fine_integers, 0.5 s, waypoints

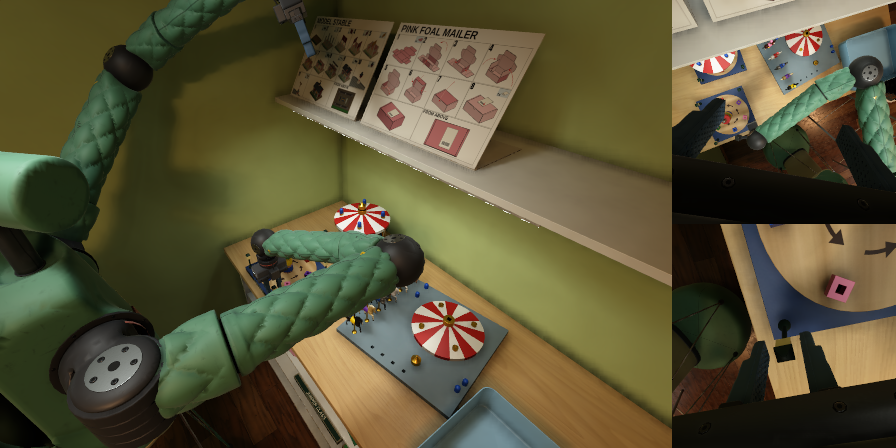R 576 77 83, 0 0 -100, 98 -22 0, 32. L 740 -29 833, 12 -33 -94, -71 -69 15, 110. Base. Camera 88 -685 968, 60 55 -58, 66 -75 -4
57558,7652,8335,24510,19639,-11,3165,74045,-2865,83309,26453,-10727,3523,11000,0,0,0

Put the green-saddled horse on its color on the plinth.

58568,6858,13614,25257,18654,-21,3165,74010,-2831,83329,26454,-10729,3520,11000,3,2,0
